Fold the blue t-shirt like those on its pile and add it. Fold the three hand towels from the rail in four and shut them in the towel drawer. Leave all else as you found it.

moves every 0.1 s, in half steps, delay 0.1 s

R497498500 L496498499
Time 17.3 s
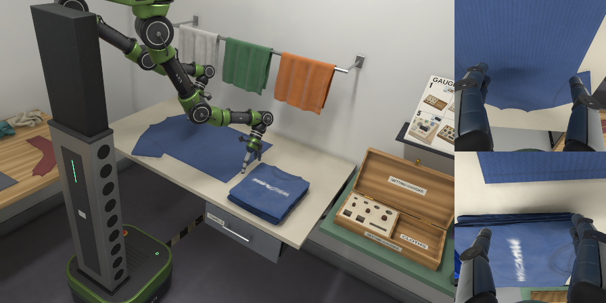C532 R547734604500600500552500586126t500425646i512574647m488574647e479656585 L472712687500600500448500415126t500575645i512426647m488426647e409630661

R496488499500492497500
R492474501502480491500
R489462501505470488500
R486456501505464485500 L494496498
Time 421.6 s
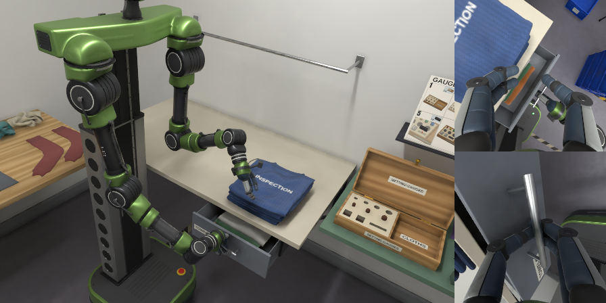C532 R520780514537576553448564443000t500504639i512507645m488508646e422699494 L543715526545589493489498401037t500527645i512474646m488474646e458700598

R526490543
R523490541
R521490537
R518490534
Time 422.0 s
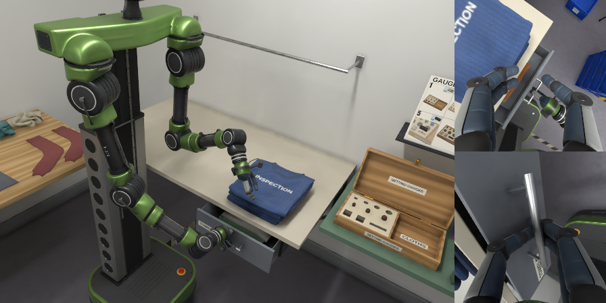C532 R525780520537576553448564443000t500504639i512507645m488508646e426698495 L543715526545589493489498401037t500527645i512474646m488474646e458700598

R516490530
hold
R507490514
hold
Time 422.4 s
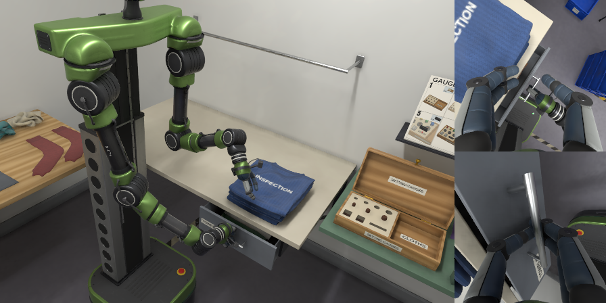C532 R527780524537576553448564443000t500504639i512507645m488508646e428698496 L543715526545589493489498401037t500527645i512474646m488474646e458700598

hold
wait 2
R502490507
R507490514
R510490522t500508495
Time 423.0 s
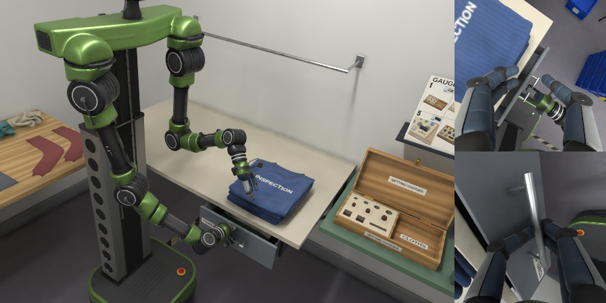C532 R528780525537576553448564443000t500504639i512507645m488508646e429698496 L543715526545589493489498401037t500527645i512474646m488474646e458700598

R515490526
R515490529
R516490530
R516490527
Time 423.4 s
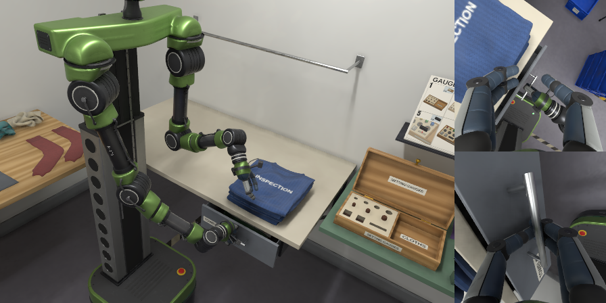C532 R530780528537576553448564443000t500504639i512507645m488508646e431697496 L543715526545589493489498401037t500527645i512474646m488474646e458700598

R515490526
R512490523
R511490520m500483492
R510490519
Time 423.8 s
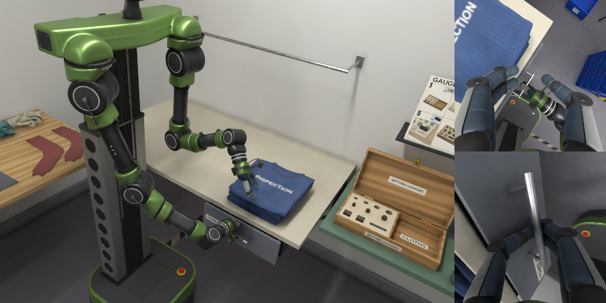C532 R532780532537576553448564443000t500504639i512507645m488508646e434696497 L543715526545589493489498401037t500527645i512474646m488474646e458700598

R508490518
R507490517
R507490514
hold
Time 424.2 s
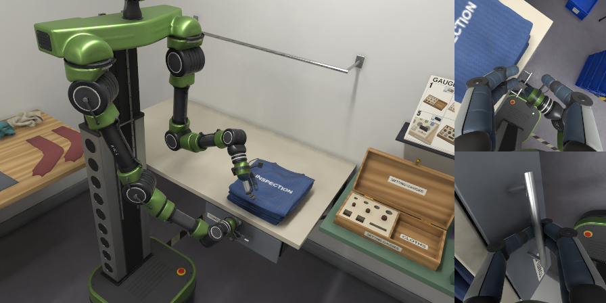C532 R534780534537576553448564443000t500504639i512507645m488508646e436696498 L543715526545589493489498401037t500527645i512474646m488474646e458700598

hold
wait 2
R502492504t500505497i500487494m500486494
R500496503t500490503i500501498m500499498
R498498499t500477506i500516501m500514501
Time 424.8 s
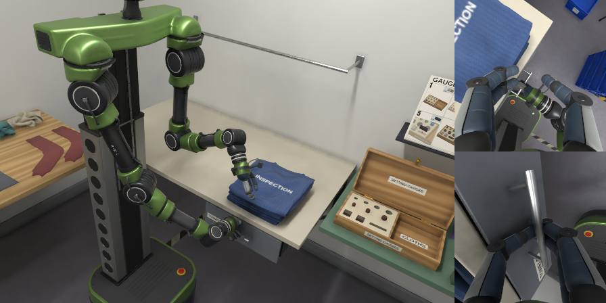C532 R534780534537576553448564443000t500504639i512507645m488509646e436695498 L543715526545589493489498401037t500527645i512474646m488474646e458700598

R497500497t500472506i500519501m500519501
R492504493t500474504i500521501m500519500
R494504495t500477503i500512501m500511500
R498502496t500477503i500505500m500504500
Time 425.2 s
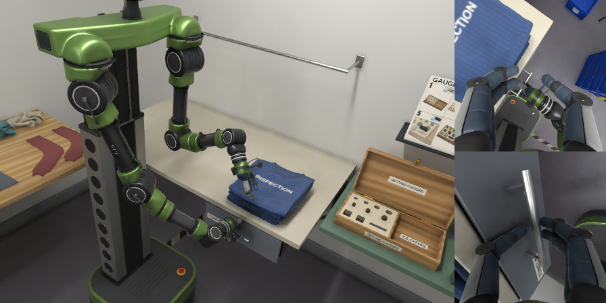C532 R533781534537576553448564443025t500485643i512526646m488527646e436695498 L543715526545589493489498401037t500527645i512474646m488474646e458700598

R498502499t500477502
R500500500t500478502m500499500
R500500500t500478502
R502498501t500479503
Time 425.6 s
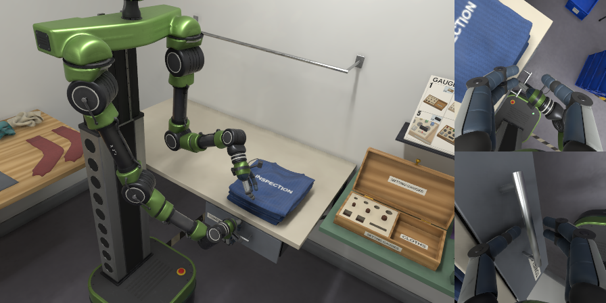C532 R532782532537577553448564443036t500476643i512528646m488529646e436696498 L543715526545589493489498401037t500527645i512474646m488474646e458700598

R502498501t500479503
Rt500480503
Rt500480502
Rt500480502
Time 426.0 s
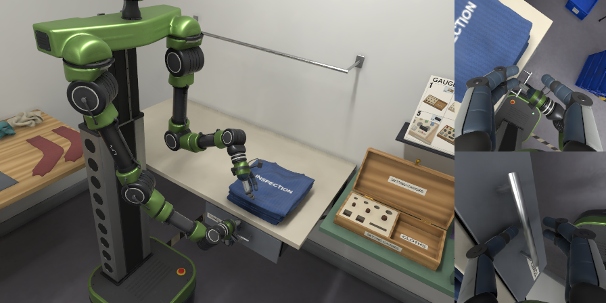C532 R531782532537577553448564443039t500472644i512528646m488528646e435696497 L543715526545589493489498401037t500527645i512474646m488474646e458700598

hold
Rt500480502
hold
Rt500480502
hold
R508494507t500481502 Lt500505500i500495500m500495500
R503488503t500481503 L499498504500498500500t500513500i500487500m500487500
R500478497 L499498507t500516500i500484500m500484500
R493466486 L498496511
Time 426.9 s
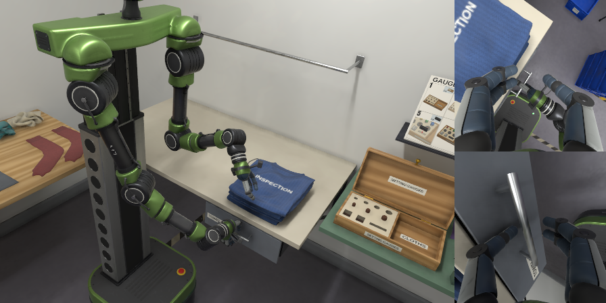C532 R531782531537577553448564443041t500471645i512528646m488528646e435696497 L543715526545589494490498401045t500532645i512470646m488469646e458700598

R487456478 L498496514500498500500
R481452470 L497496516
R476452466t500490500 L497496516500498500500
R472454462t500497499 L497496516500498500500
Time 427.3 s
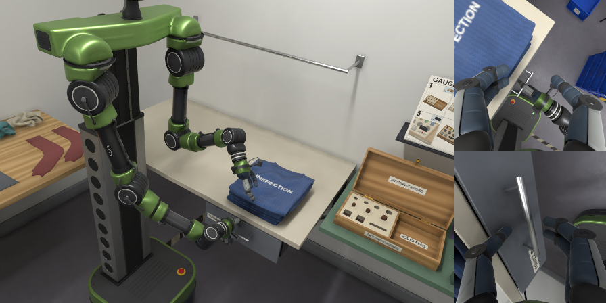C532 R530776528537576553448564443053t500458648i512528646m488528646e428698497 L543715528545589494491498400069t500544645i512458646m488457646e458700598

R471454460t500512498 L497494513500496500500
R470456458t500516498 L495494515
R470456458500502500500t500514498 L495494515
R468458457499504502500 L496494517501496498500
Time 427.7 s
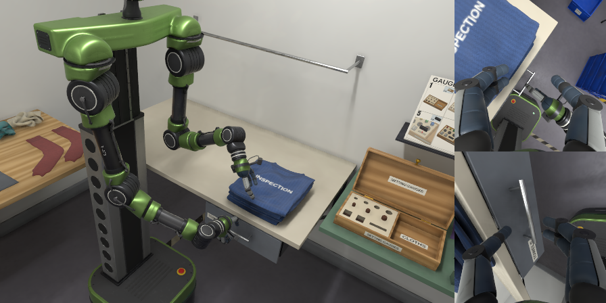C532 R526769522537577553448564443048t500463646i512528646m488528646e420700497 L543714530545589495492498400069t500544645i512457646m488457646e456700599

R470458458495506503500 L496494517
R467462458490508505500 L496494517
R467462458489510506500 L496494517500496500500
R466464457489512506500 L497494516
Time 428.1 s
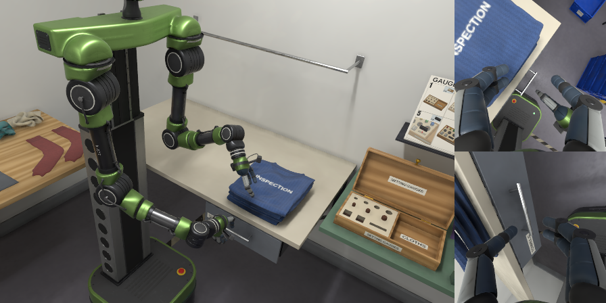C532 R521763515537578550446562443041t500470645i512528646m488528646e412700498 L542714532546589496494499400069t500544645i512457646m488457646e455700600

R467466456489512506500 L497494516
R465468454489512506500 L495496515500498500500
R465468454488510505500 L495496515500498500500
R464470453489510506500 L495496515500496500500
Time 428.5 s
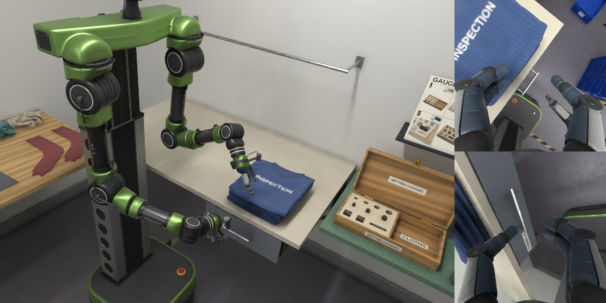C532 R516758508537582543440557443041t500470645i512528646m488528646e404701500 L542713535546589496495498400069t500544645i512457646m488457646e454700600

R463470455489510506500 L495494515
R464472453489510506500 L495494515
R463472455490508505500 L495494515501498498500
R463472455490508505500 L495496515
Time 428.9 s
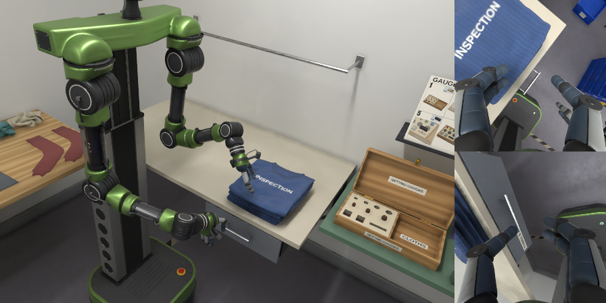C532 R510753501537586536435551444041t500470645i512528646m488528646e399700502 L541712537546589497497498400069t500544645i512457646m488457646e452700601

R463474455490508505500 L495496512501498498500
R463474455490508505500 L495496512500496500500
R463474455490508505500 L495494512
R467478461493508505500 L497494510
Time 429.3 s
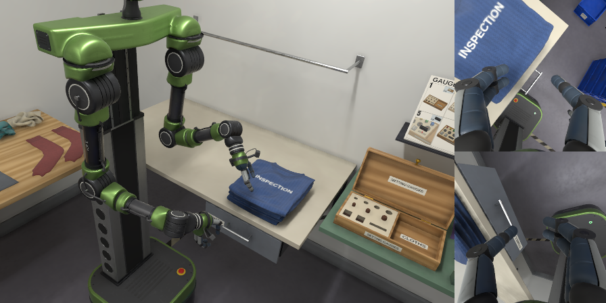C532 R504749493536588530431547444041t500470645i512528646m488528646e395700504 L541712539546589498498499400069t500544645i512457646m488457646e451699602

R474482469495506503500 L496496507
R483490480 L498498506
hold
hold
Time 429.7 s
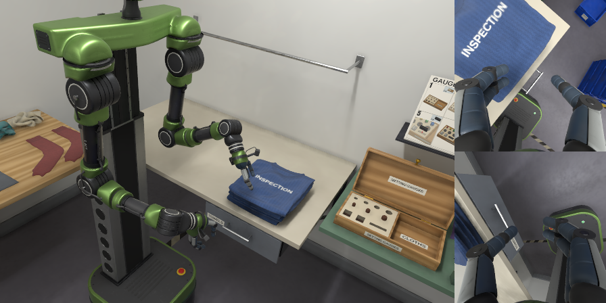C532 R500746487535590526429544445041t500470645i512528646m488528646e393700506 L541711540546589498499499400069t500544645i512457646m488457646e450699602

hold
R499498502
hold
hold
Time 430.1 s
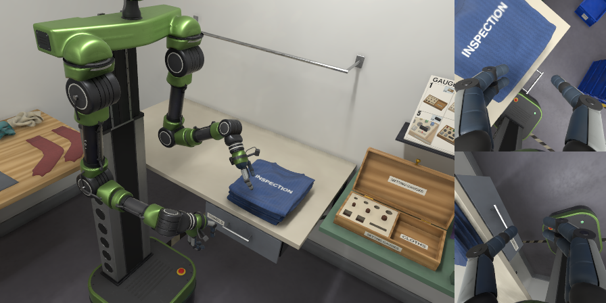C532 R499746487535590525428543445041t500470645i512528646m488528646e393700507 L541711540546589498499499400069t500544645i512457646m488457646e450699602

hold
hold
hold
hold
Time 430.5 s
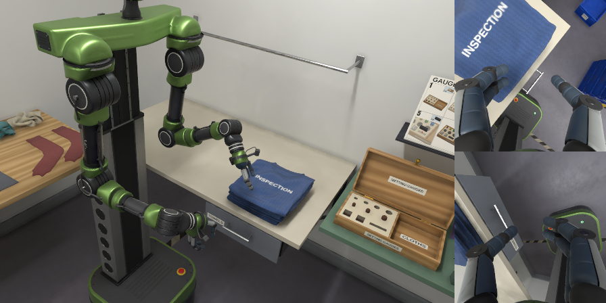C532 R499746487535590525428543445041t500470645i512528646m488528646e393700507 L541711540546589498499499400069t500544645i512457646m488457646e450699602

done
